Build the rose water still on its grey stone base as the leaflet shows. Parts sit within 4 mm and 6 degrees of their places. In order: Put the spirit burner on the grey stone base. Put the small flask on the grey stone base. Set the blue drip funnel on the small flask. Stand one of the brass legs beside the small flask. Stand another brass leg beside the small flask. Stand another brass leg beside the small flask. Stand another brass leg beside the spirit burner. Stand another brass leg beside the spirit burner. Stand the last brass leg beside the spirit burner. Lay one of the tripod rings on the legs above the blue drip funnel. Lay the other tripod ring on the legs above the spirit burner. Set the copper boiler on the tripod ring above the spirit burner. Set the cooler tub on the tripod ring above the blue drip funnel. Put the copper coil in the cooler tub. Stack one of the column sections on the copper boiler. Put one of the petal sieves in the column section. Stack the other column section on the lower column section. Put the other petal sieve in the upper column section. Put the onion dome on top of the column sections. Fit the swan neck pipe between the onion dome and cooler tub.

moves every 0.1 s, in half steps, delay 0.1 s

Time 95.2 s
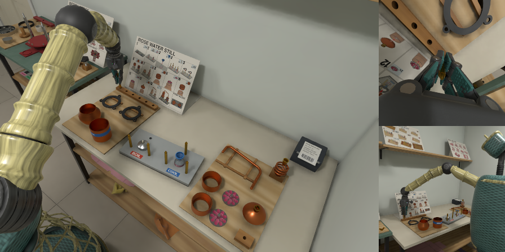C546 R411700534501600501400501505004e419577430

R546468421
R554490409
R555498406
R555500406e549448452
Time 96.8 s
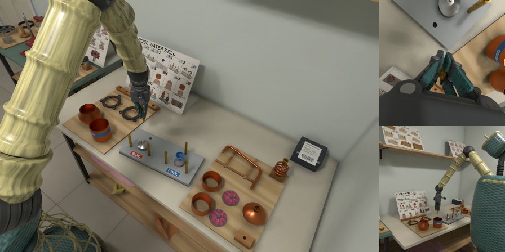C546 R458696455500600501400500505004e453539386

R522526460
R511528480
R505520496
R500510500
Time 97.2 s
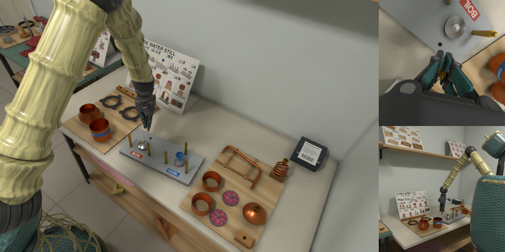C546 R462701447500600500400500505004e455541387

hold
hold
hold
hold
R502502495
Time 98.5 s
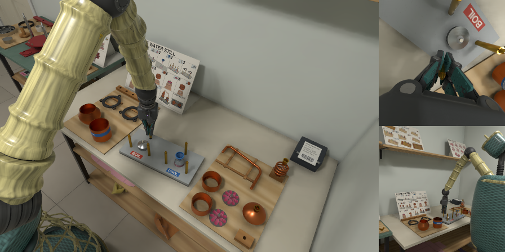C546 R465706442500600500400500505004e457542387

R498510501
R498512501
R499514498
R500514500
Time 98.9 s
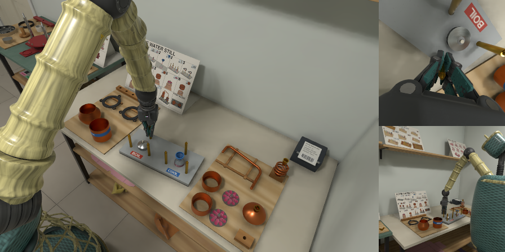C546 R465709441500600500400500505004e458544389

R500510500
R500508500
R500506500
hold
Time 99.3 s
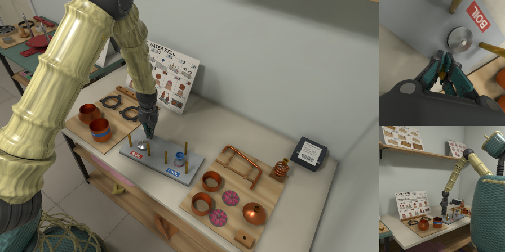C546 R465710442500600500400500505004e458545390

hold
R500500500
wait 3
R500500500500500500515
R500502500
hold
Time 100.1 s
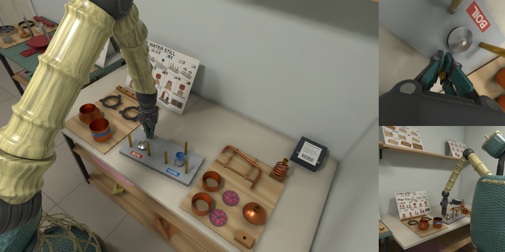C546 R465710442500600500400500505021e458545390

R500502500
hold
hold
hold
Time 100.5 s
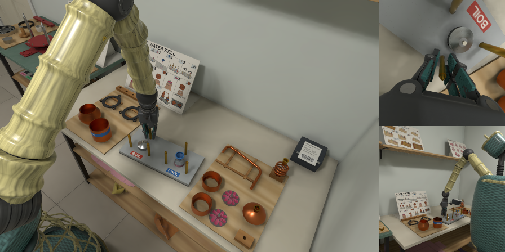C546 R465711442500600500400500505021e458545390

hold
hold
R500482500
R500460500
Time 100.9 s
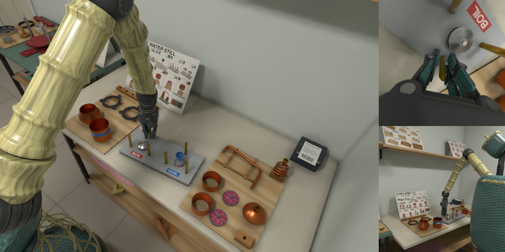C546 R465710441500600500400500505021e458544389

R500434500
R497416503500498500504
R489412516
R479420533500502500513
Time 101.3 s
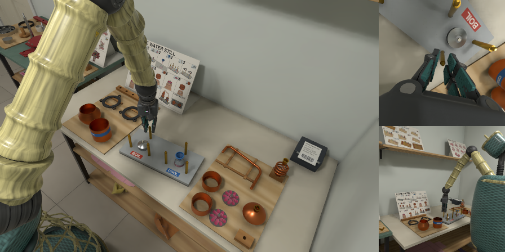C546 R464695442500600500400500504024e455535378

R465458559
R454500579498502501509
R451526587
R451532587500500500509
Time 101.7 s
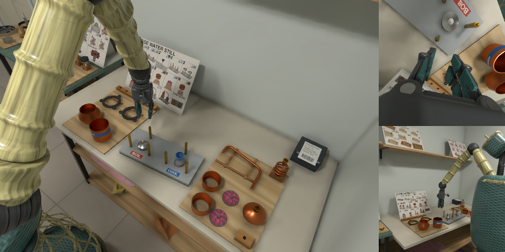C546 R456688456500600500400500506042e448537387

R450532585502502499500
R449530583502502499508
R451530578
R460530568501500502504
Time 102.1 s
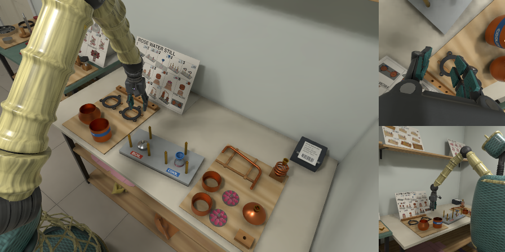C546 R446695475501600499400501506059e441546402

R471534548501502502500
R484538529e497534532
R491532515e501524522
R497522503502500499500e500514511
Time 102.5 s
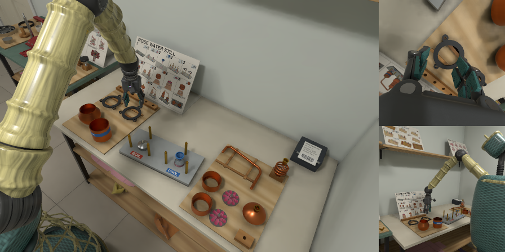C546 R440703484500600499400500507062e439553409

R499510498
hold
hold
hold
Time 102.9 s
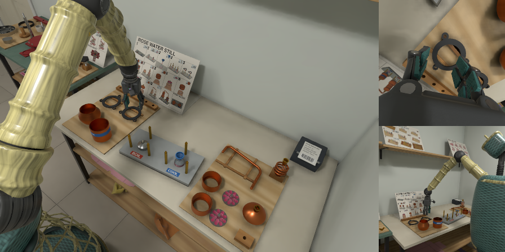C546 R440705485500600500400500507062e439554410

hold
R506510499500500500494
R515522500500500500485
R520534500
R519540498500500500494
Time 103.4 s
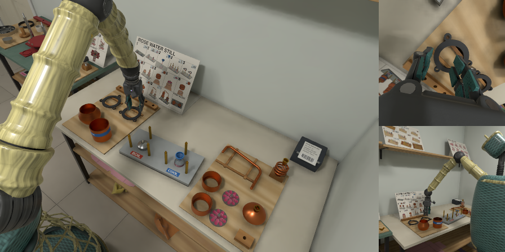C546 R443709485500600500400500507047e441557411

R510540498
R503532501
R499522503
R500514500
